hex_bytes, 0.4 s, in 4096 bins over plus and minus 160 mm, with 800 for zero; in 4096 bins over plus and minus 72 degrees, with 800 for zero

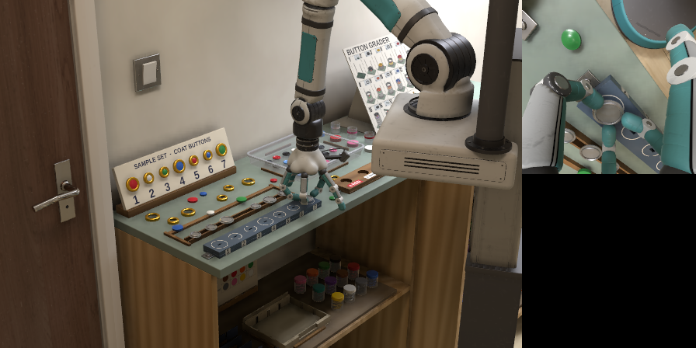R 114 932 1964, 0 100 0, -74 0 -68, 32, tips 0 -24 132, 96 -32 141, 14 19 132, -14 20 132, -101 -33 139. Base. Camera 955, 0 40 92, 100 1 0

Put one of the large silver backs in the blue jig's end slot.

7F8801843800800800E50800800800800800800800800800800800800800800800800800800
